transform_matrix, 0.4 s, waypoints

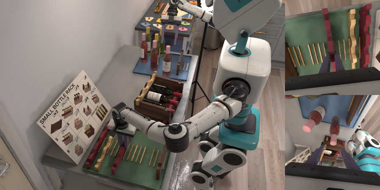R 487 -311 272, -8 54 -84, -99 -16 -1, 72. L 497 395 49, 0 0 -100, 100 8 0, 16. Base. Camera 132 1050 1060, 28 -69 -67, -93 -36 -1
right matrix: 0.136 -0.987 -0.082 0.487 -0.824 -0.159 0.544 -0.311 -0.550 -0.007 -0.835 0.272; gripper: 0.072
left matrix: -0.081 0.997 0.001 0.497 0.997 0.081 0.000 0.395 0.000 0.001 -1.000 0.049; gripper: 0.016
base: 0.000 0.000 0.000

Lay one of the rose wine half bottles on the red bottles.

right matrix: 0.130 -0.988 -0.079 0.487 -0.829 -0.152 0.539 -0.311 -0.544 -0.005 -0.839 0.141
left matrix: -0.045 0.999 -0.005 0.448 0.999 0.045 -0.003 0.325 -0.003 -0.005 -1.000 0.166; gripper: 0.000
